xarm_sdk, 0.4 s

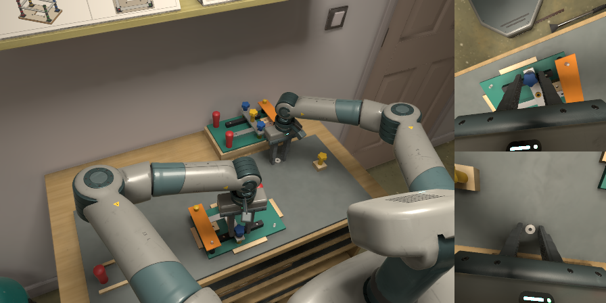R 710 -257 26, 0 0 -100, 0 100 0, 37. L 457 30 87, 0 0 -100, 22 98 0, 40. Base. Camera -33 321 1014, 62 -30 -72, -41 -91 3
right.set_servo_cartesian([709.8, -257.1, 26.1, -180.0, -0.2, 179.8])
right.set_gripper_position(246)
left.set_servo_cartesian([457.0, 30.5, 86.7, -179.9, 0.1, 167.5])
left.set_gripper_position(266)
base.move(0.0, 0.0, 0.0)

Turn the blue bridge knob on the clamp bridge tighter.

right.set_servo_cartesian([709.8, -257.1, 24.4, -180.0, -0.3, 179.8])
right.set_gripper_position(107)
left.set_servo_cartesian([456.8, 30.4, 87.0, -180.0, 0.1, 229.8])
base.move(0.1, 0.0, 0.0)
